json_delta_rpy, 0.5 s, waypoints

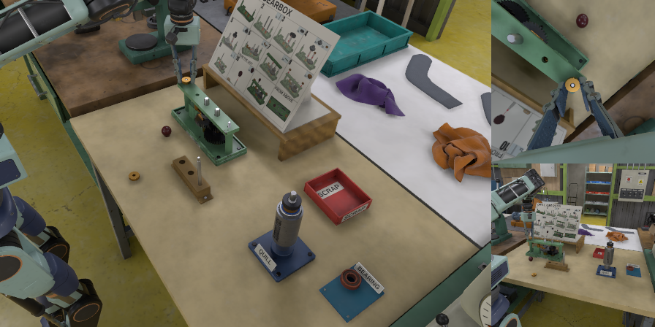R 628 69 144, 1 0 -100, -77 64 0, 27. Base. Camera 65 -837 826, 48 52 -71, 76 -64 5

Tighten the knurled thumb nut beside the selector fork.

{"arm": {"position": {"x": -1.2, "y": -1.8, "z": -0.1}, "rotation": {"roll": 0.0, "pitch": 0.5, "yaw": -61.5}, "grip": 0.00}, "base": {"forward": -0.1, "left": 0.0, "turn_left": 0.0}}
